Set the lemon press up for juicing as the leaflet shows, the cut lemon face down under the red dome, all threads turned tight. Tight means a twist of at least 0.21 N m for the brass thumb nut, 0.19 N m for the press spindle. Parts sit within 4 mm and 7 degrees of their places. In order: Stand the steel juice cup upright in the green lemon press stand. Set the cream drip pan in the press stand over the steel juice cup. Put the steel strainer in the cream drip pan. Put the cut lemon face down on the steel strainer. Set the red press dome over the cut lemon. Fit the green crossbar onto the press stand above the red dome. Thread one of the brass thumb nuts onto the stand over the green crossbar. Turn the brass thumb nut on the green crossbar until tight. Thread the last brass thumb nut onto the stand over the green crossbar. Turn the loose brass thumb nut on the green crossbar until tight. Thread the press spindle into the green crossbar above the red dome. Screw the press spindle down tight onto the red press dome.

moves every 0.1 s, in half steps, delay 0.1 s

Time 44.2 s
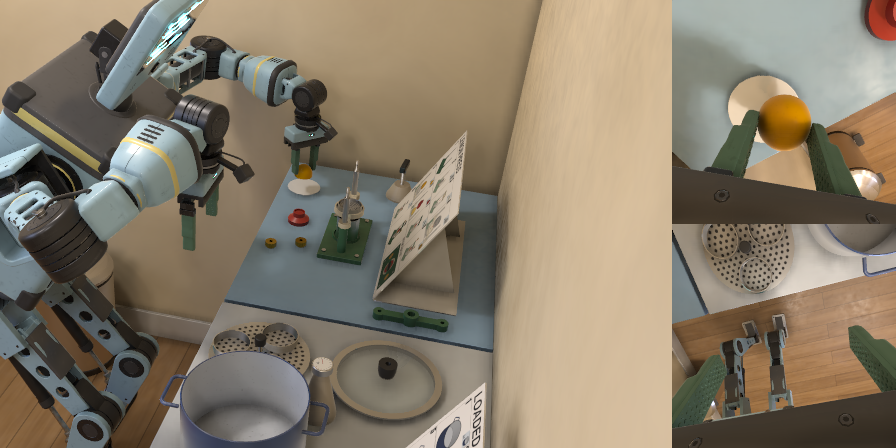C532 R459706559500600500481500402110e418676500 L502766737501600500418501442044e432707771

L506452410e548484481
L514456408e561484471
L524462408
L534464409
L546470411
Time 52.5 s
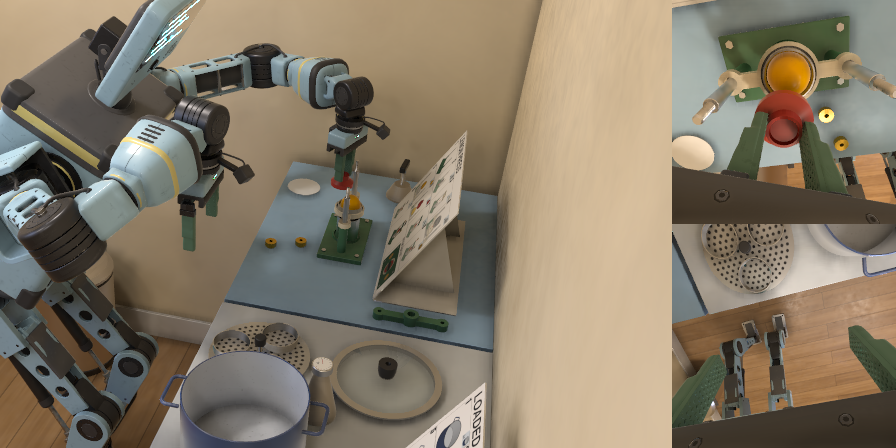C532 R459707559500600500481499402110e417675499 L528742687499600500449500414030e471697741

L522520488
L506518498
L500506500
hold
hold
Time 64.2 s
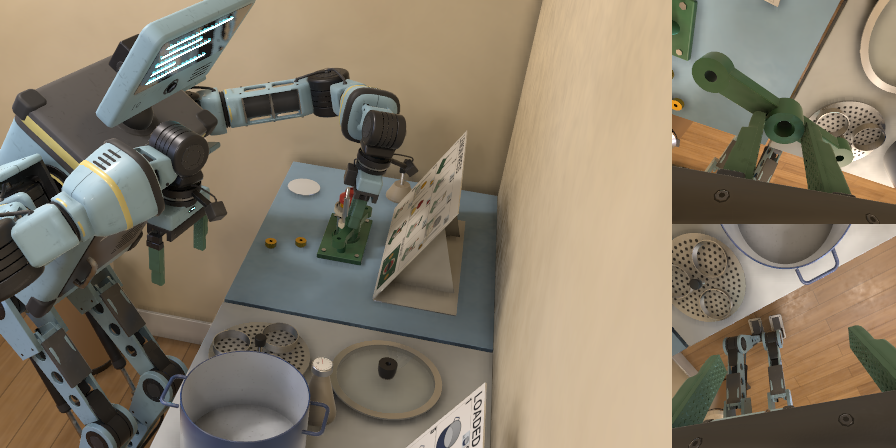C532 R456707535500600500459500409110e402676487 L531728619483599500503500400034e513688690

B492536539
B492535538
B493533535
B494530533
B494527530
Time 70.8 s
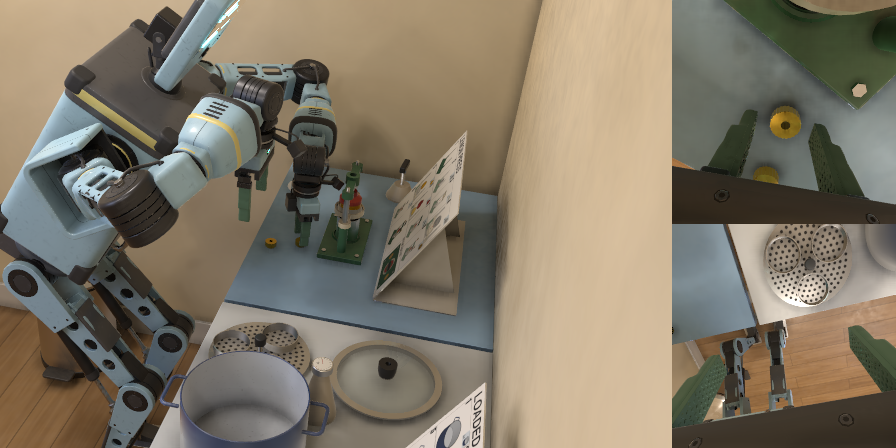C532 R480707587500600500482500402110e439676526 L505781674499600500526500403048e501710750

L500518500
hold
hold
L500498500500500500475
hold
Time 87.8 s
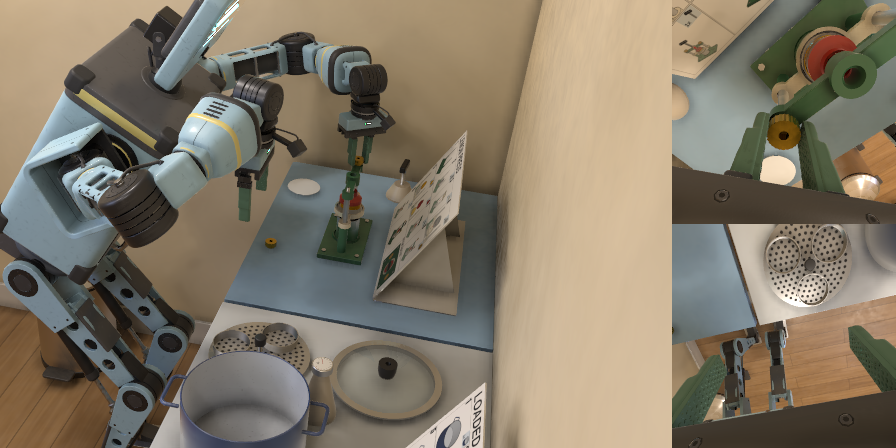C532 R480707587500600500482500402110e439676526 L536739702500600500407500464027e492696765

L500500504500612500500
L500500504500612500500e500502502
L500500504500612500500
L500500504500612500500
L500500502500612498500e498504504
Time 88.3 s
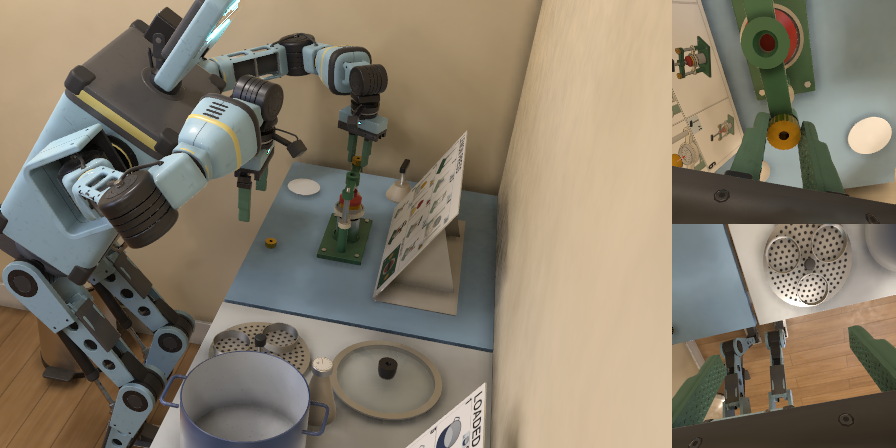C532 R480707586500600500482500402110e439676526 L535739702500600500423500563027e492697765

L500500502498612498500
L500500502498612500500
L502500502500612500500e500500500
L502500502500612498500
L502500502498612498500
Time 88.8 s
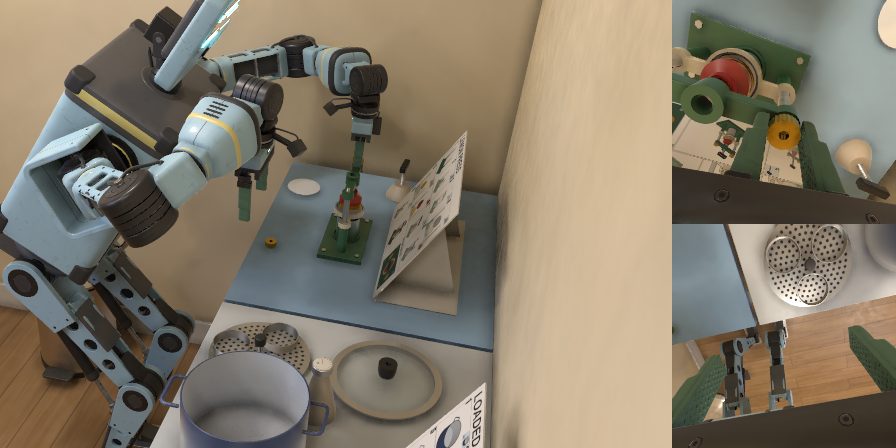C532 R480706587500600500482500402110e439676526 L535739702500600500517500599027e493698764

L500500502498604500500
L500500502500566500500
L500500500500524500500
hold
hold
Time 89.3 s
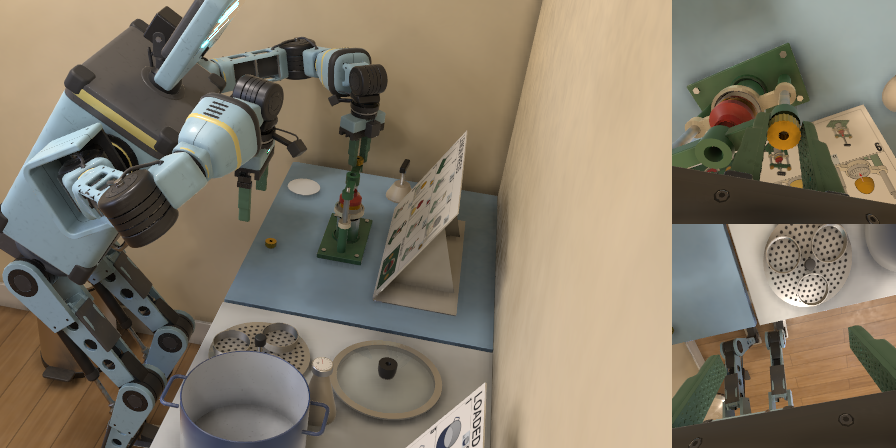C532 R480707587500600500482500402110e439676526 L535739702500600500570500571027e493699764

L500500500500452500513e498490502
L500500500500406500500
L500500500500390500500
L500500500500388500500e500498500
L500500500500388502500
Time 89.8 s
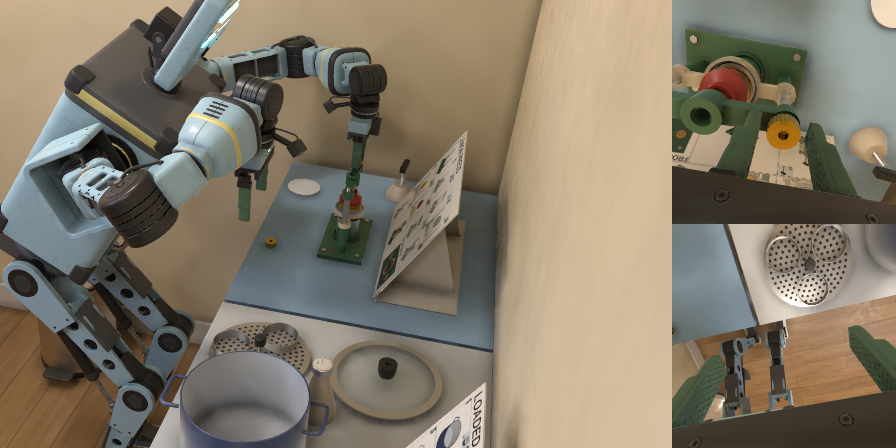C532 R480707587500600500482500402110e439676526 L535739702500600500512500599040e493698765

L500500500500388502500e498492502
L500500500502388500500
L500500500502388500500
L500500500500388502500e500494500
L500500500500388502500
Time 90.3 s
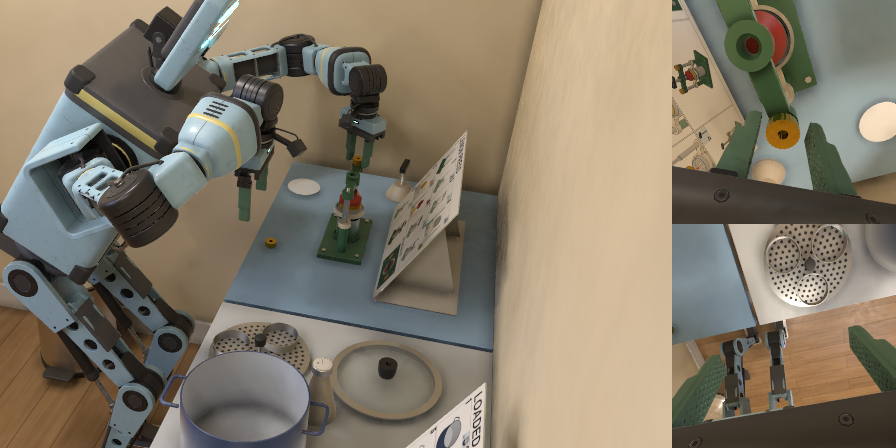C532 R480707587500600500482500402110e439676526 L535739702500600500420500560040e492697765

L500498500502388500500
L500500500502388500500e500494500
L500500500500388500500
L500500500500388500500
L500500500500388502500e500494502
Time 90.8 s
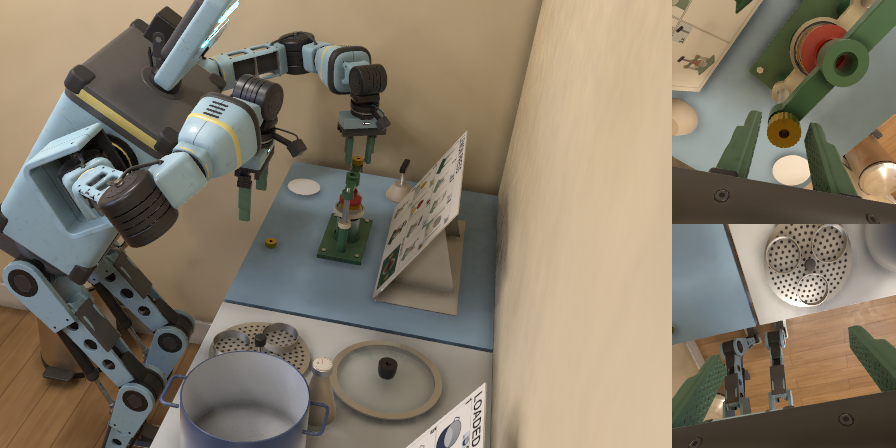C532 R480706587500600500482500402110e439676526 L535739702501600500409500459040e492696765

L500500500500388502500
L500500500500388500500
Re500500502 L500502500502388500500e498492500
L500500500500388502500
L500498500500388502500
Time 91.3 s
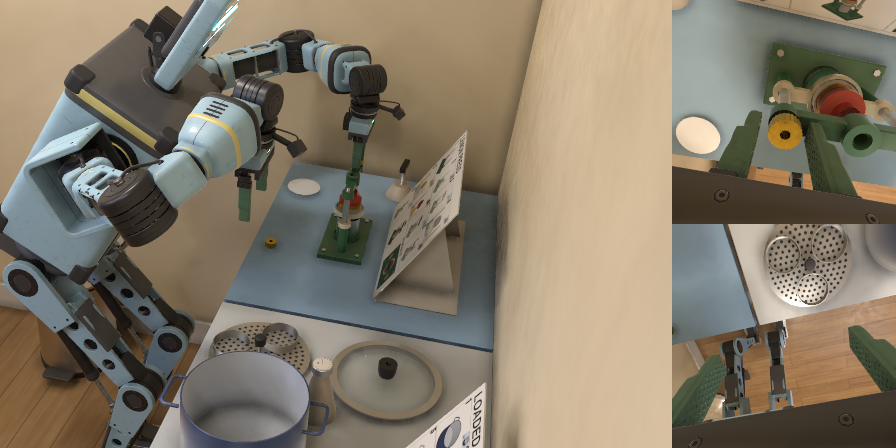C532 R480707587499600500482500402110e439676526 L535739702500600500490500400040e492694765

L500498500500388500500e498490500
L500500500502390500500
L500500500500388500500
L500500500500388500500
L500500500500388502500e498490500
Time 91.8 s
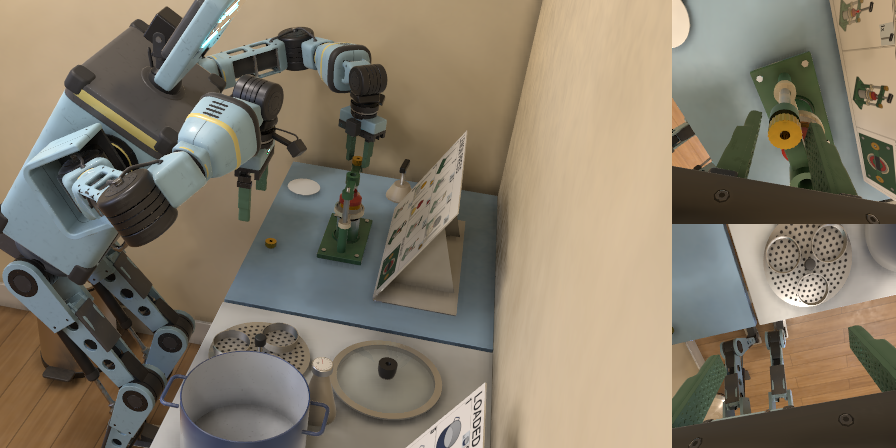C532 R480707587500600500482500402110e439676526 L535739702500600500582500442040e492693765

L500500500500404502483
L500500500500482500500
L500502500500566500500
L500502500500604500500e500502500
L500502500500612498500
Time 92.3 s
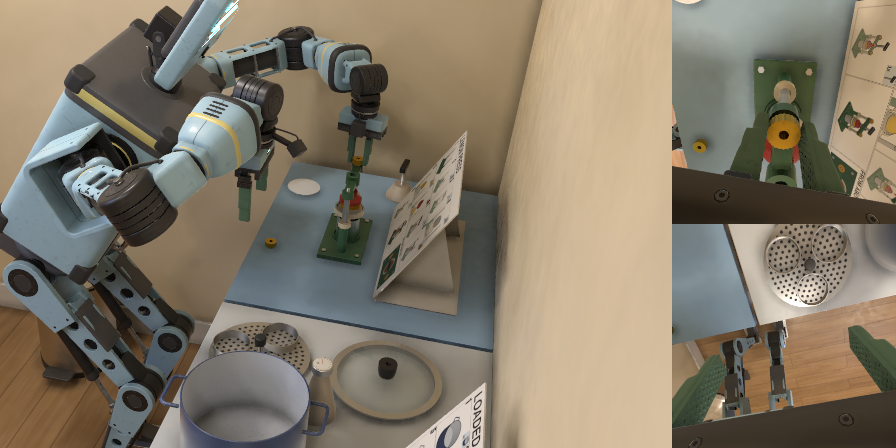C532 R480707587500600500482500402110e439676526 L536739702500600500590500456027e492692765

L498502500500614498494
L498502500500614500500
L498502500498612500500e498504504
L498502502498612500500
L498502502500612500500
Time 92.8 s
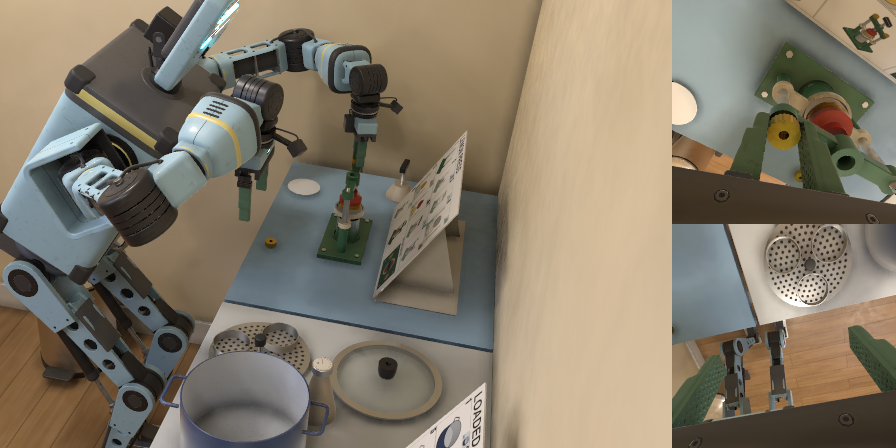C532 R480706587500600500482500402110e439676526 L536739702501600500506500400027e492694765

L498502502500612500500e502508498
L498502502500614500500
L498502502500614500500e500504500
L498502502500612500500
L498502502500612500500
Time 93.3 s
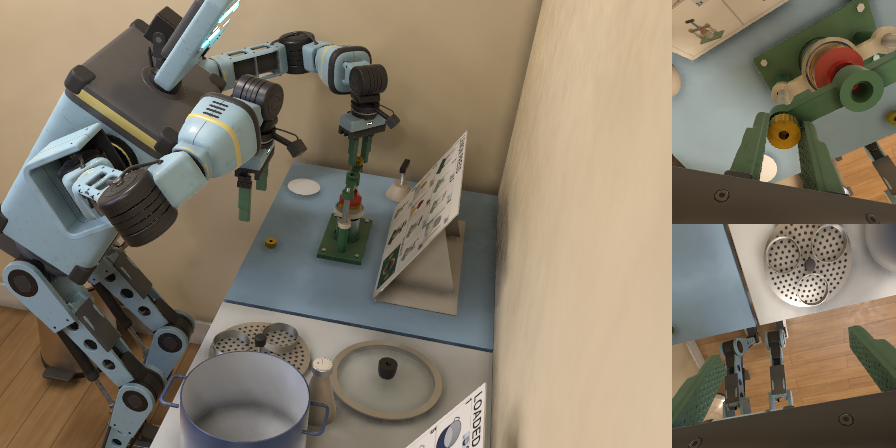C532 R480706587500600500482500402110e439676526 L536739702500600500416500446027e492695765

L498502504500612500500e500504502
L500502504500612500500
L500502504500612500500
L500502504500612500500e498502504
L500502502500612498500
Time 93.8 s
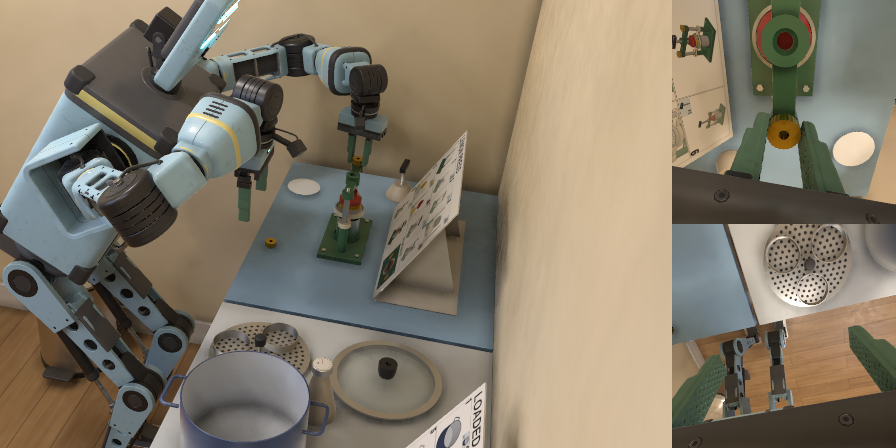C532 R480707586500600500482500402110e439676526 L535739702500600500411500547027e493697765

L500502502500612498500
L500502502498612500500e498504504
L500502502498612500500
L500502502500612498500
L500502502500612498500e502504498
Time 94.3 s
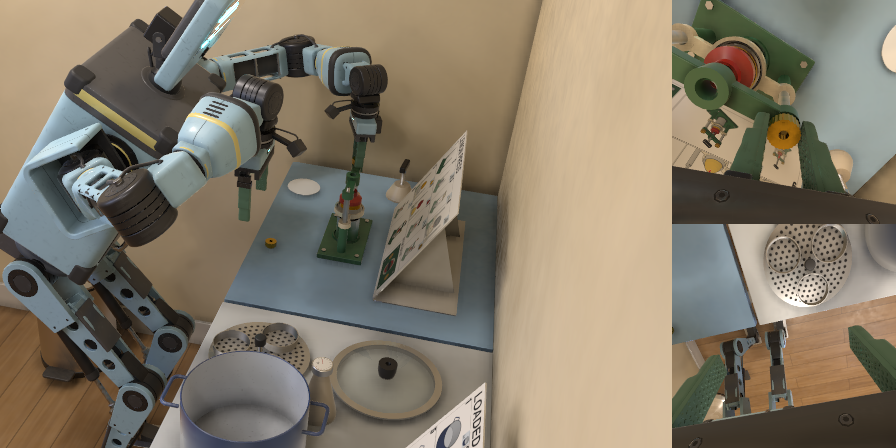C532 R480706587500600500482500402110e439676526 L535739702500600500497500600027e493698765

L500502502498612500500
L500502502498606500500
L500502502500566500500
L500502500500524500500
hold
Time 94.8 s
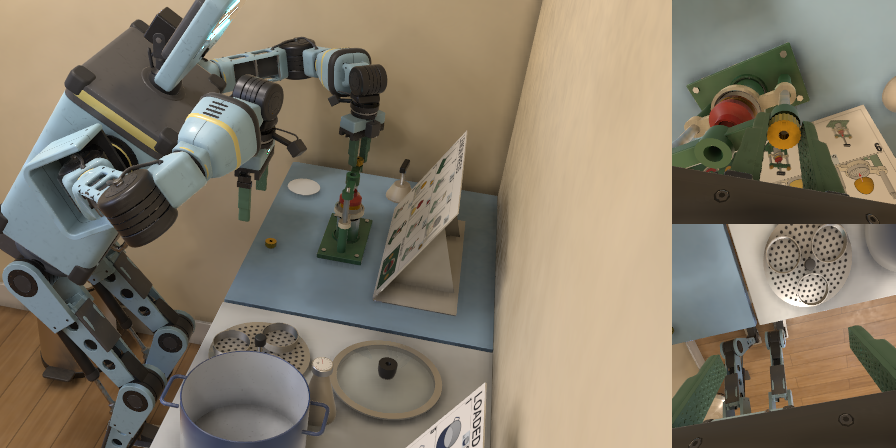C532 R480706587500600500482500402110e439676527 L535739702500600500571500571027e493699765

hold
L500502500500450500513e498492502
L500502500500400500500
L500500500500384502500
L500500500500384502500e498494502
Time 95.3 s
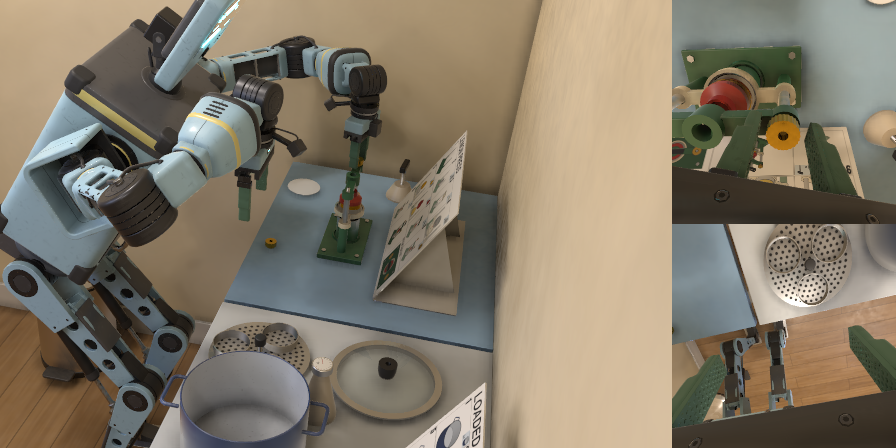C532 R480706587500600500482500402110e439676527 L535739702500600500532500595040e493699765

L500498500502382500500
L500498500502382500500
L500502500500384500500e500494500
L502500500500384500500
L500498500500382502500
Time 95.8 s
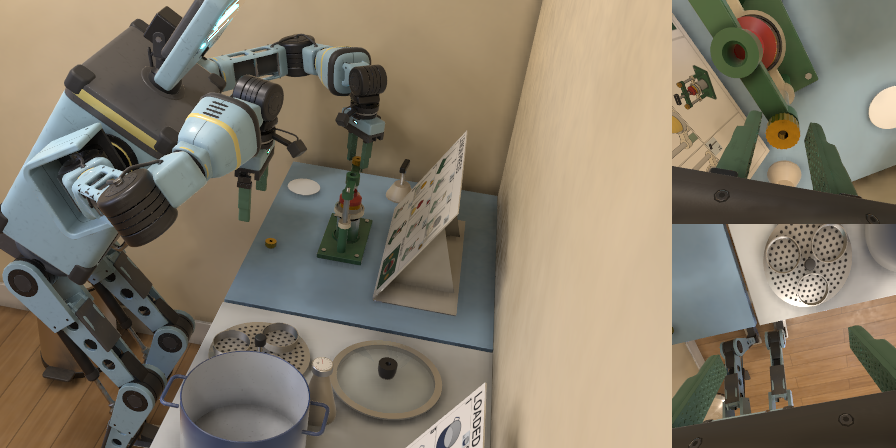C532 R480707587500600500482500402110e439676526 L535739702500600500430501571040e492697765

L500500500500382502500e500494500
L500502500502384502500
L500500500502384502500
L500500500500384500500e500494500
L500500500500382500500
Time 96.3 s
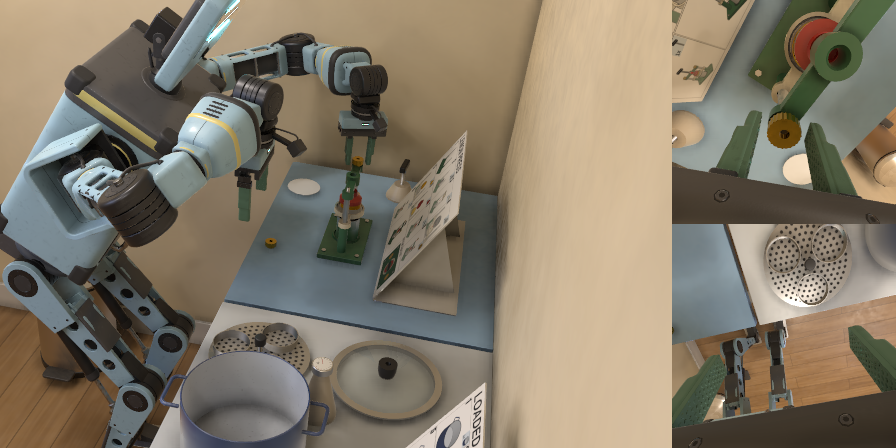C532 R480706587500600500482500402110e439676526 L536739702500600500405500470040e492696765

L500498500500382500500e500492500
L500500500502384502500
Re500502500 L500500500502384502500e500490500
L500502500500382500500
L500500500500382500500
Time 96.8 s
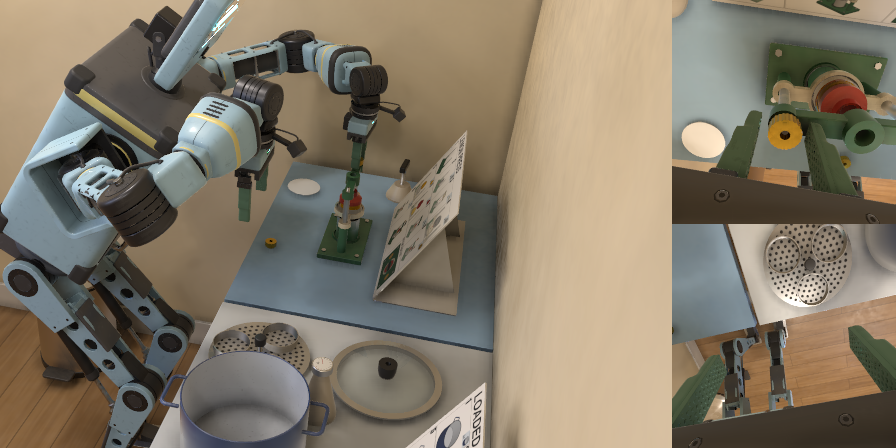C532 R480707587500600500482500402110e439676526 L536739702500600500484500401040e492694765

L500498500500384500500e498490500
L500500500500384502500
L500500500500384502500
L500502500502384500500
L500500500502382500500e498490500
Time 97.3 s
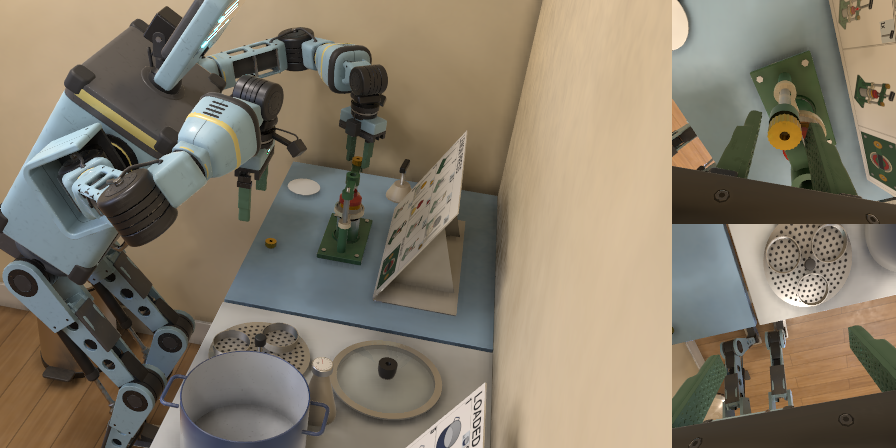C532 R480707587500600500482500402110e439676526 L536739702500600500580500441040e492693765

L500500500500382500500
L500498500500398500476
L500500500500480500500
L500500500500568500500e500502500
L500500500500610500500
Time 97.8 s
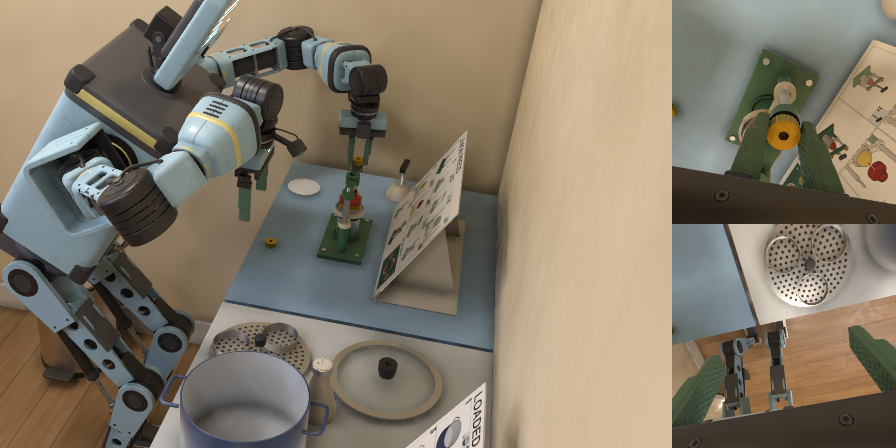C532 R480707587500600500482500402110e439676526 L536739702500600500600500497027e491692765

L500500500500618500500e502504498
L498500500498616500500
L498500500498616500500e500506502
L498500500498616500500
L498500500498616500500e500502500
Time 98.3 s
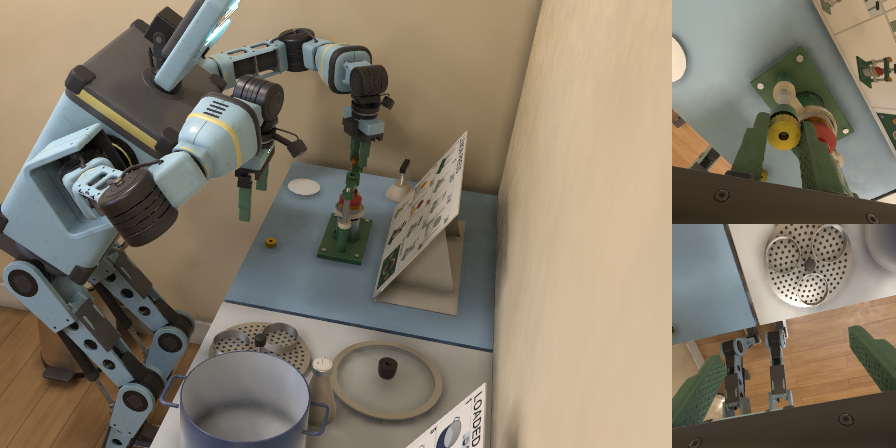C532 R480706587500600500482500402110e439676526 L536739702500600500544500410027e492693765

L498500500498618500500
L498500502498618500500
L498500502498616500500e498506504
L498500502498616500500
L498500502498616500500
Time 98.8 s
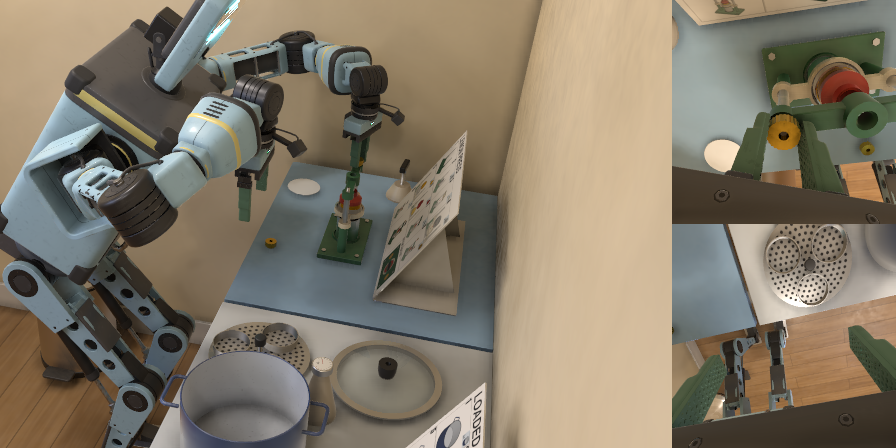C532 R480706586500600500482500402110e439676526 L536739702500600500440500420027e492695765

L498500502498616500500e500506502
L498500504498616500500
L498500504500616500500e498502504
L500500504500616500500
L500500504500616500500
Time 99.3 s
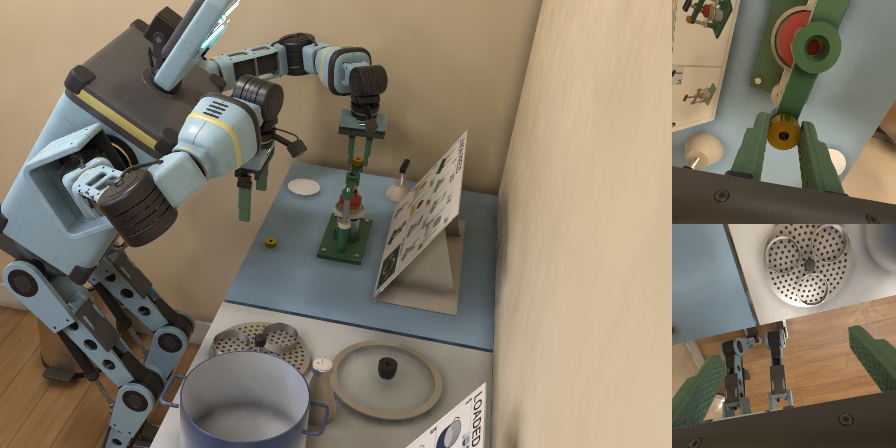C532 R480707586500600500482500402110e439676526 L535739702500600500401500516026e492696765

L500500504500616498500e498504504
L500500504498616498500
L500500502498618500500
L498500502500620500500e500500500
L498502502500620498500
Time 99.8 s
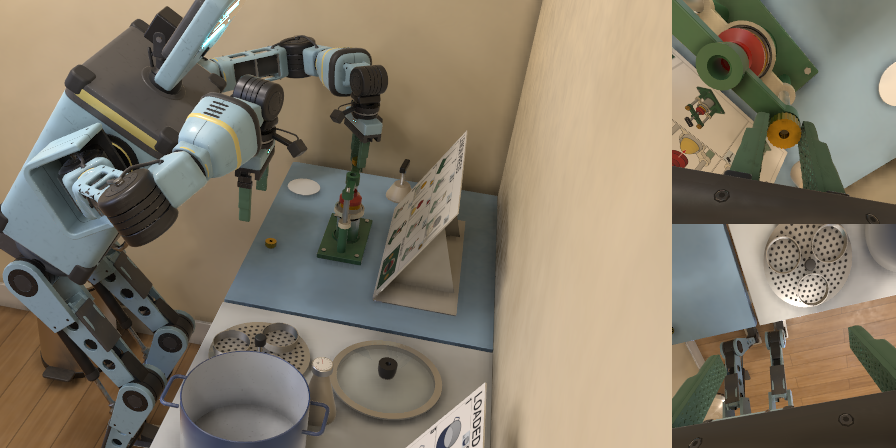C532 R480707587500600500482500402110e439676526 L536739702499600500468500595027e493698765

L500502502500616498500
L500502502498596500500
L500500502498570500500e498502504
L500500502500540500500
hold
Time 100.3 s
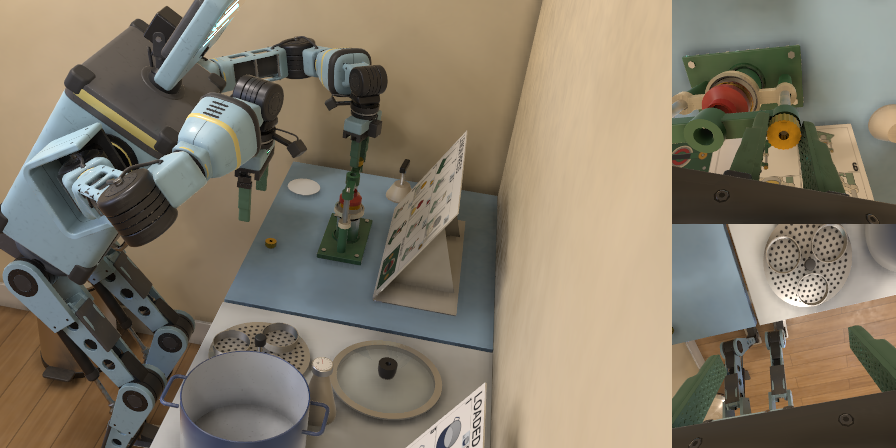C532 R480707587500600500482500402110e439676526 L535739702500600499550500586027e493699765

hold
hold
L500500500500528500500
L500500500500550500500
L500500500500536500500
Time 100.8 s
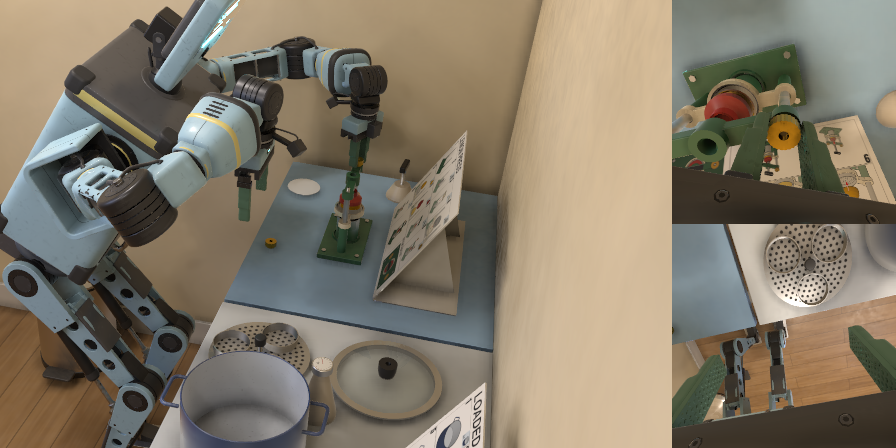C532 R480706587500600500482500402110e439676527 L535739702500600500563500577027e493699764

hold
hold
L500500500498504500514
hold
L500500502500502500500
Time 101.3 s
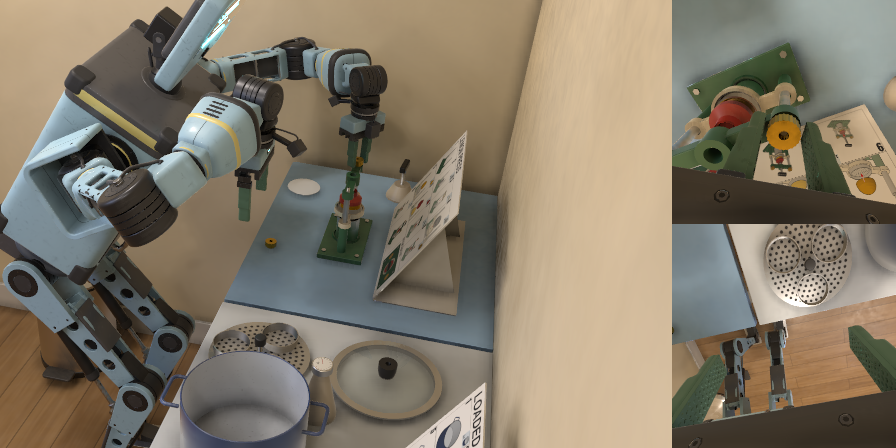C532 R480707587500600500482500402110e439676527 L535739702500600500571500570040e493699764

L500500500
hold
hold
hold
L500476500500498500500
L494452496500494500500e500472496
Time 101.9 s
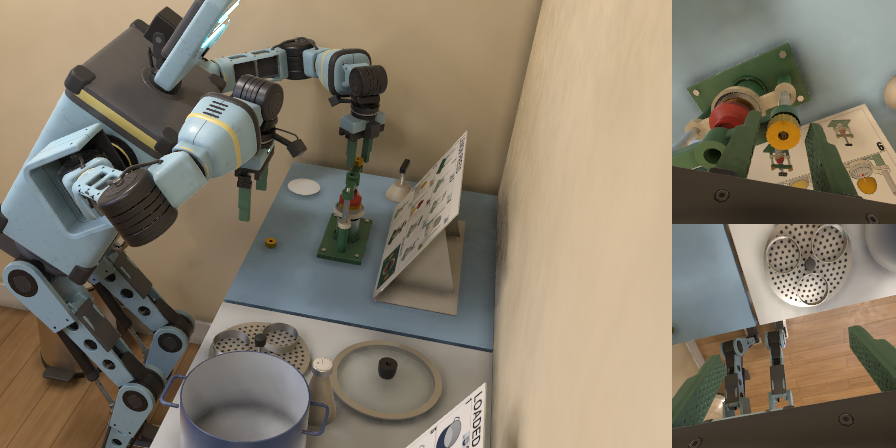C532 R480707587500600500482500402110e439676526 L535739702500600500571500570041e493699765

L470452481500476500500
L447470465500454500500
L435496457500434500500e494464498
L435516457500422500500e494462498
L435530459502414502500e500480494
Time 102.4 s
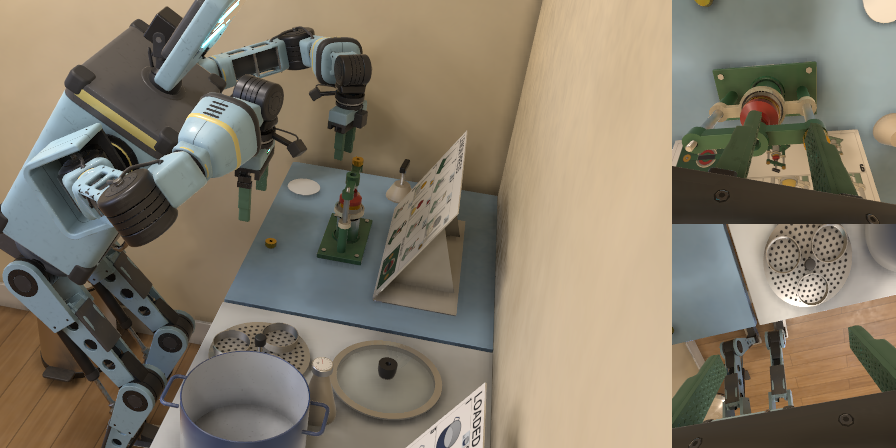C532 R480707587500600500482500402110e439676526 L524731694501600500539500592041e492692763

L435540459500412502500
L437544459500412502500
L439546461500412502500
L441550463500410502508e514506474
L445556463502410500500e517502472
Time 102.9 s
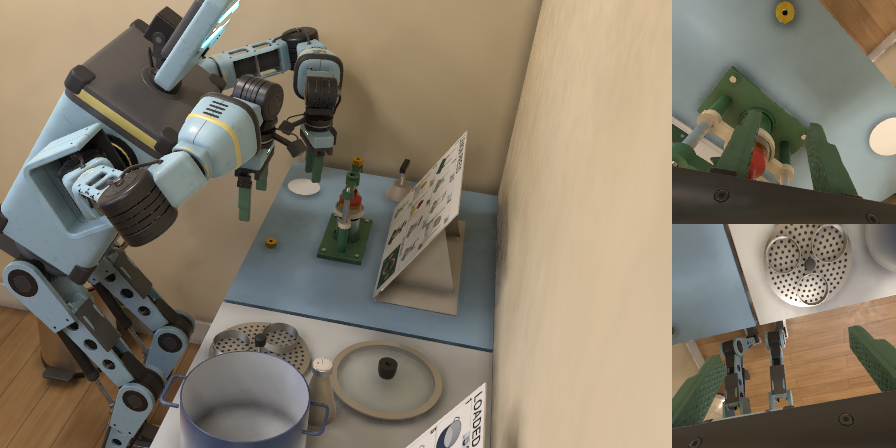C532 R480706587500600500482500402110e439676526 L507743683500600500459500591041e494691760

L447558465502412500500e519508470
L449560467500412502500e519514464
L453564469500412500500
L456572473500412500500
L460582475500416500500
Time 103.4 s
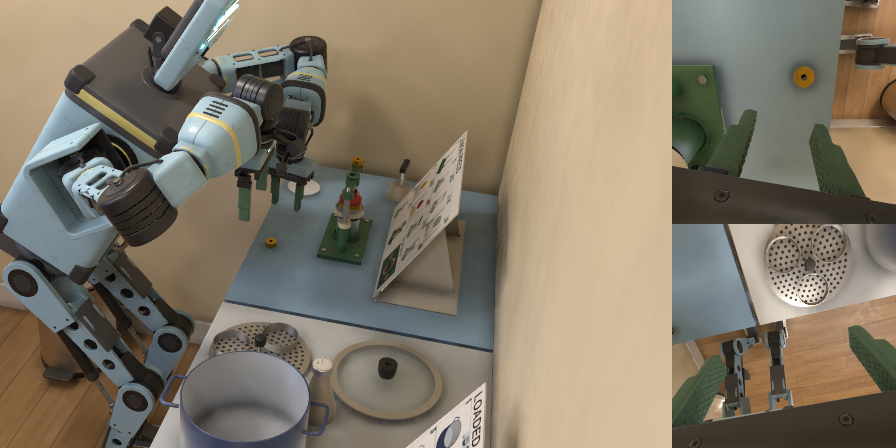C532 R480707587500600500482500402110e439676526 L493760674501600500405500532049e499694751

L468582479500434500500
L482568488500464500500
L492544496500486500500
L498520500
hold
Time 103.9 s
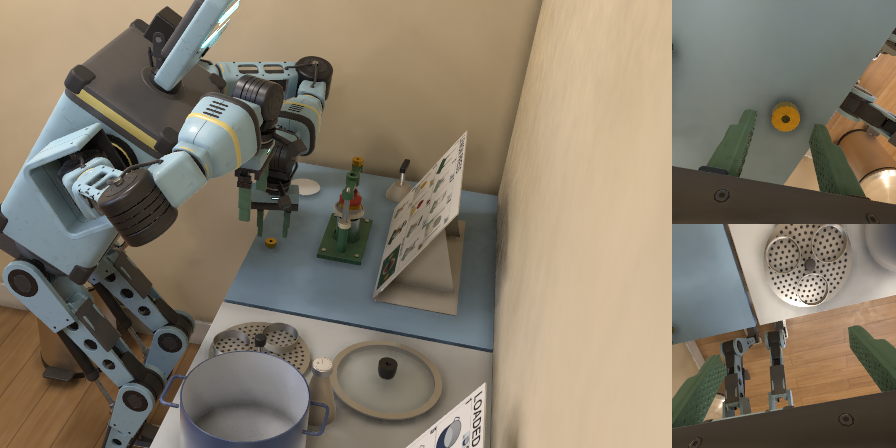C532 R480707587500600500482500402110e439676526 L487777670500600500400500491049e503705743

hold
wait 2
L500514502e500504498
L498528502498500502492e500508502
L496532502e500514502
L498526502500500500500e500518498
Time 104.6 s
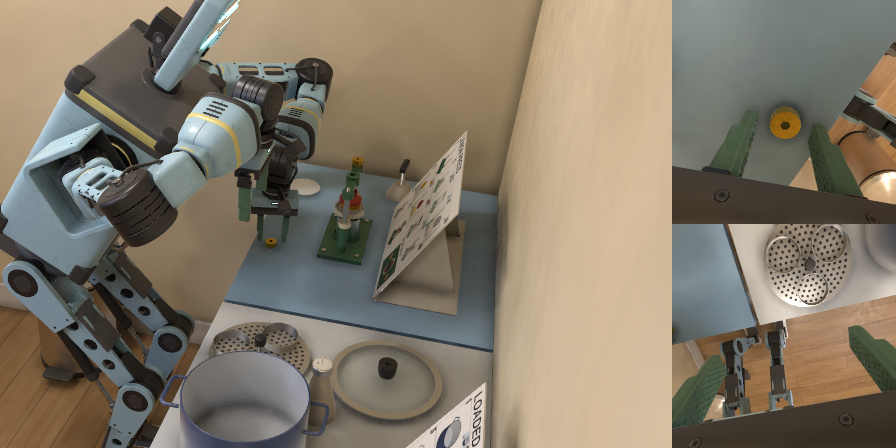C532 R480707587500600500482500402110e439676526 L487781670500600499400500492041e503706743

L500516500e500512496
L500506500
hold
L500500500500500500481
hold
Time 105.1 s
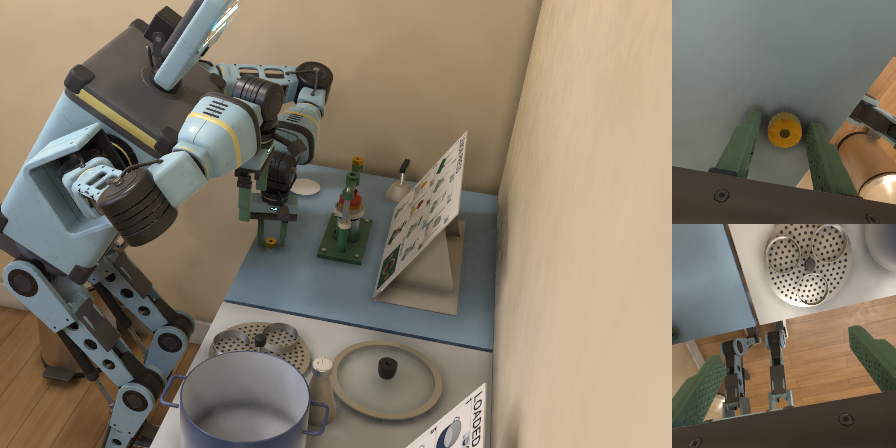C532 R480707587500600500482500402110e439676526 L487784670500600500400500492040e503709743

hold
hold
hold
L500500500500500500493
L500500500500500500504
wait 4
L500474500500496500500
L504448500500486500500
L512426500500458500500
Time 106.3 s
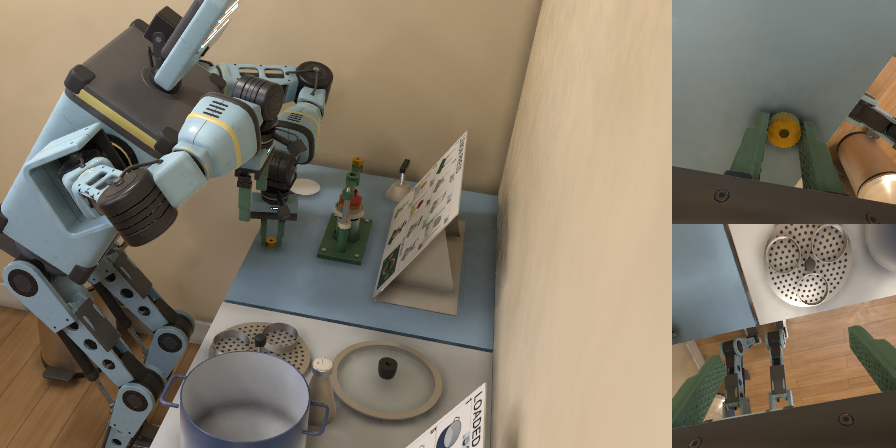C532 R480707587500600500482500402110e439676526 L487782670500600500400500491027e503708743

L522416498502428500500e496452510
L532416497502410500500e494448506
Re502502500 L538420497502404500500e492454508
L544424497500402500500e494458510
L548430497500402500500e492462504
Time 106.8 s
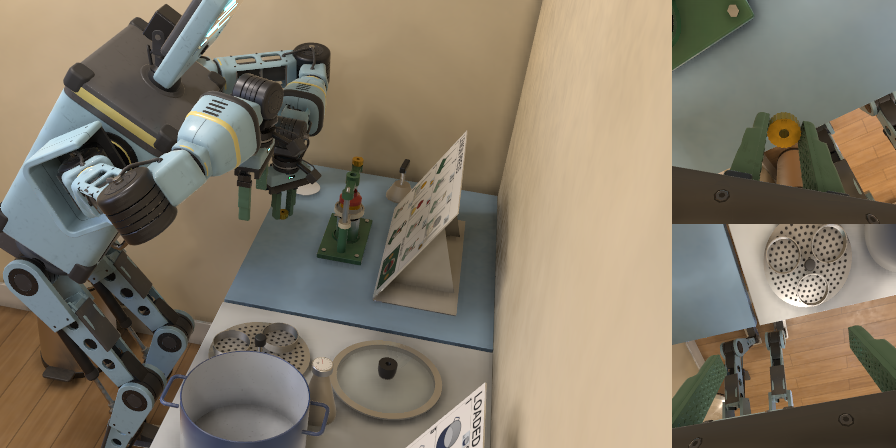C532 R480706587500600500482500402110e439675526 L494760670500600500427500431027e501695746

L554430495500402500500e492458500
L554436497502402500500e494464494
L558436495502402500500e494464492
L562438495500402500500e494466490
L564442495500402500500e494466486
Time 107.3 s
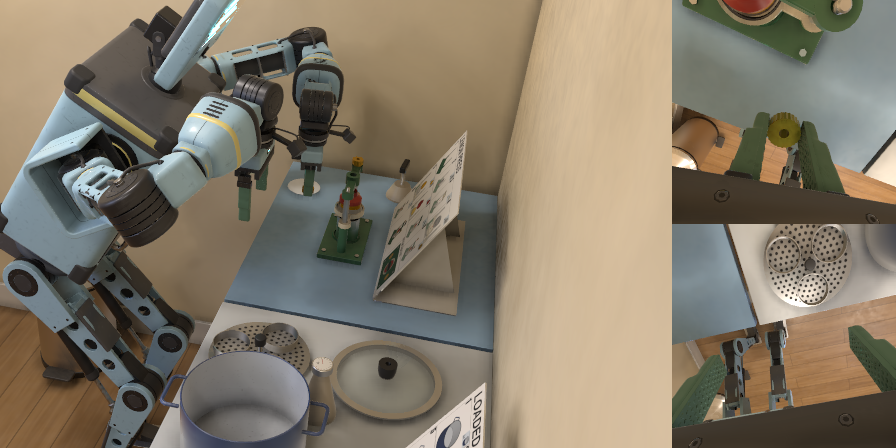C532 R480707587500600500482500402110e439676526 L508742669500600500512500401027e500685746

L568446495500406500500e496468480
L570456495500420500500e498474476
L568466495502438498500
L550492497502464498500
L528514499500486498500
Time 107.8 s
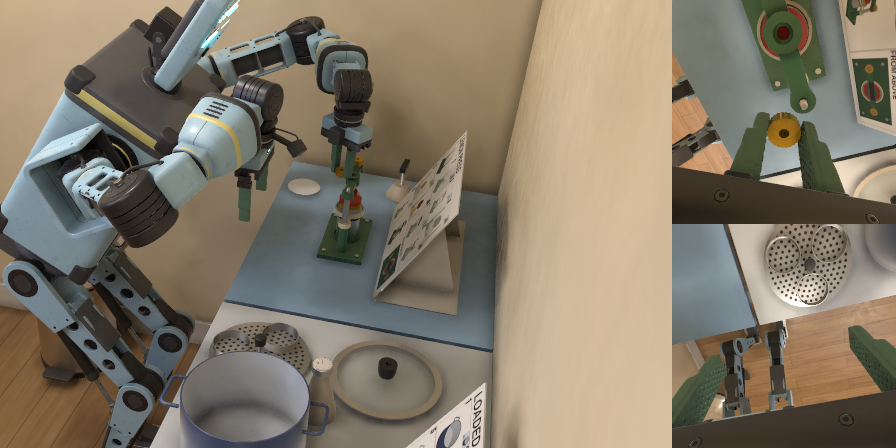C532 R480707587500600500482500402110e439676526 L526728668499600500579500439027e499678740

L510518500
hold
hold
hold
L500508498
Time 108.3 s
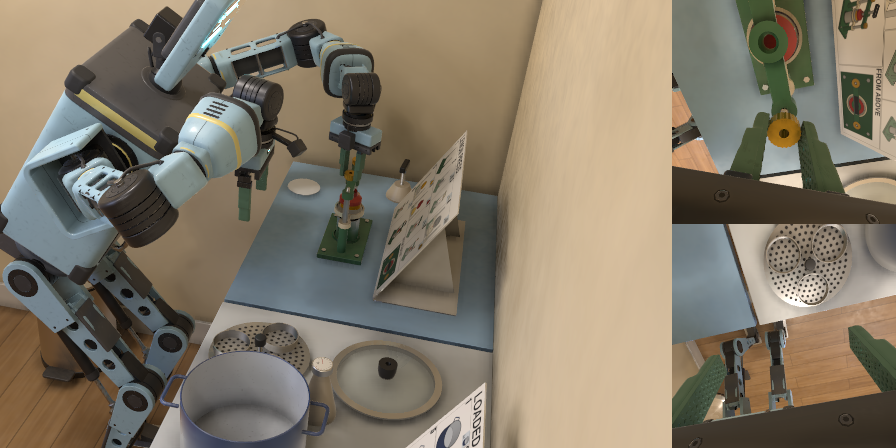C532 R480706587500600500482500402110e439676526 L530731668500600500583500444027e500679739

L500518496
L498524496
L498524498
L500522500
L500518502
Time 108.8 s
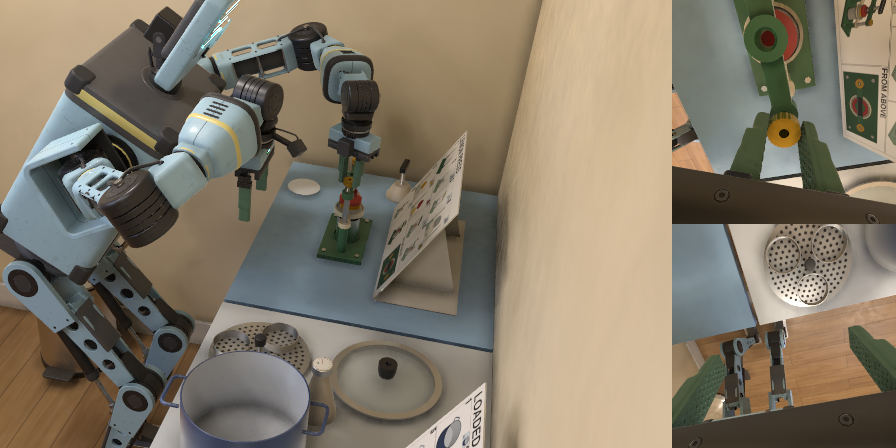C532 R480707587500600500482500402110e439676526 L530735667500600500583500444027e500681739

L500510500
L500504500
hold
hold
L500502500500546502500e502504498
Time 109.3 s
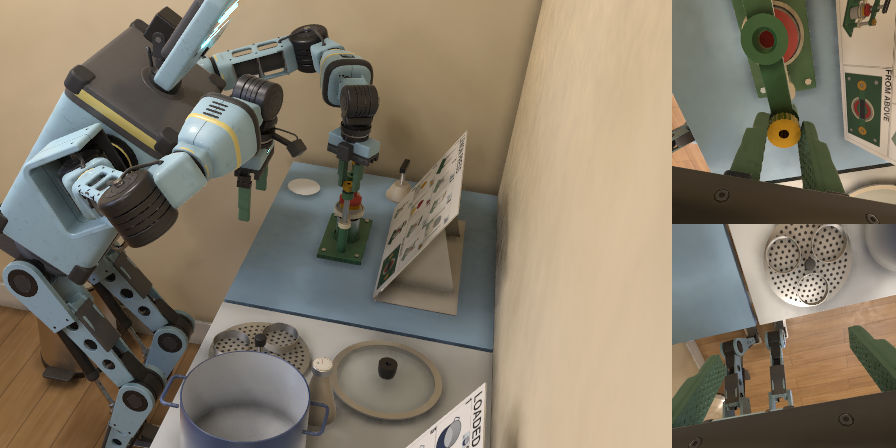C532 R480706587500600500482500402110e439676526 L530737667500600500583499444027e501682739

L500502500500594500500
L500502500500612500500e504514500
L500502500500614500500
L500502500498614500500e502512504
L500502500498614500500
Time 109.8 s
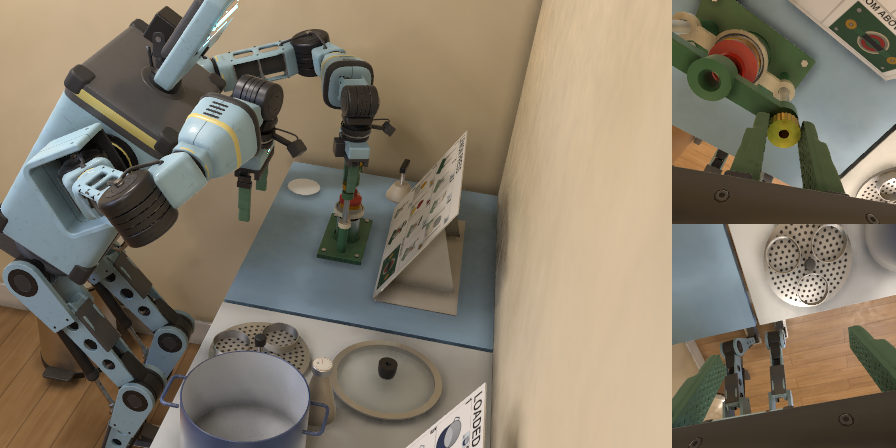C532 R480707587500600500482500402110e439676526 L530738667500600500510500400027e502685739

L500502502500614500500
L500502502500612500500e502512502
L500502502498612500500
L500502502498614500500
L500502502500614500500e502510500
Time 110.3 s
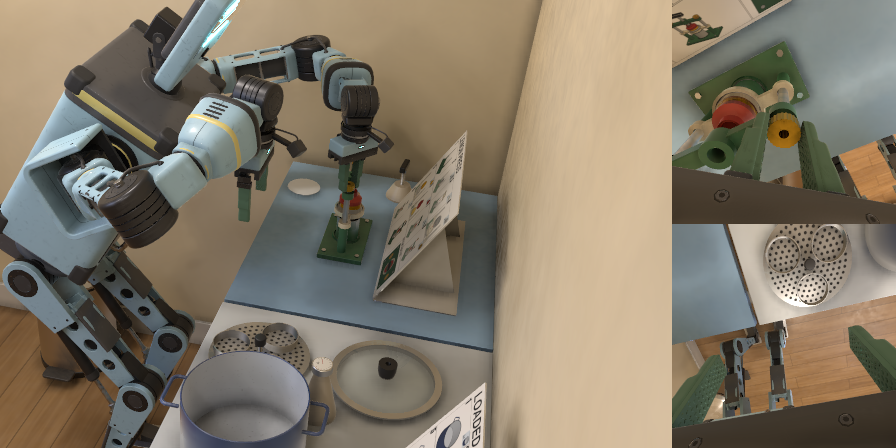C532 R480707586500600500482500402110e439676526 L530738667500600500418500443027e502688739

L500502502500614500500
L500502502500612500500e502510500
L500502502498612500500
L500502502498614500500e502510500
L502502502500614500500
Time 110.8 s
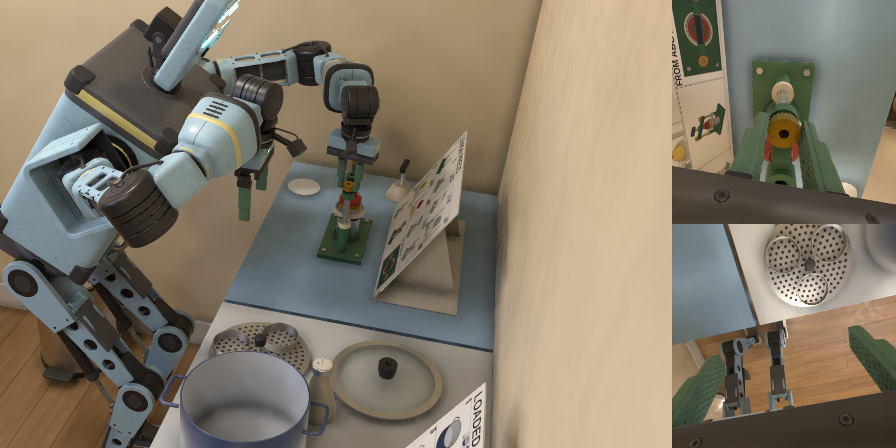C532 R480706587500600500482500402110e439676526 L530738667500600499410500544027e503692739

L502502502500614498500e502506500
L502502502498612498500
L502502502498612500500
L502502502498614500500e502506498
L502502500498614498500
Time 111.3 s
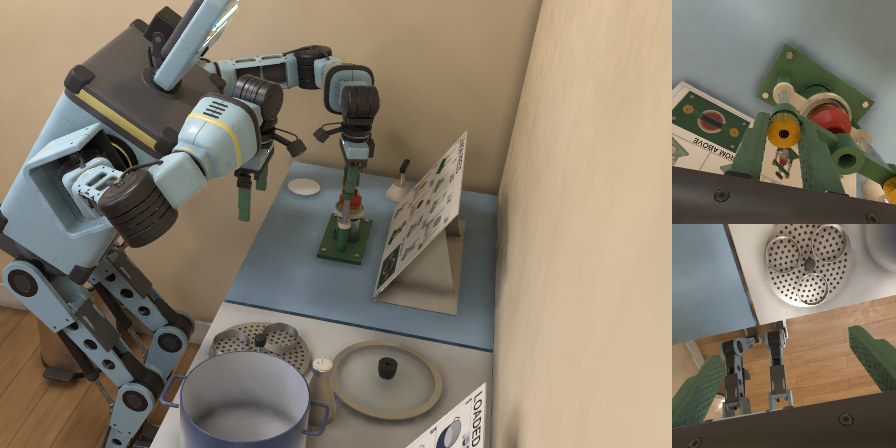C532 R480707587500600500482500402110e439676526 L529738667499600500495500600027e503694739

L502502500498612498500
L502502500498614500500e500506502
L502502500498606500500
L502502500498566500500
hold
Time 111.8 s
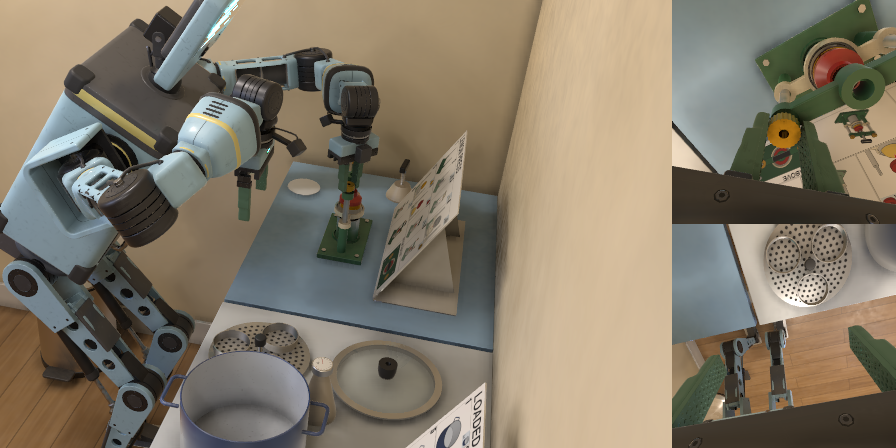C532 R480706587500600500482500402110e439676526 L530738667500600500582500558027e504696739

L500502500500504500500
hold
L502502500500492500513
L502500500500452500500
L500500500500408500500e498490504
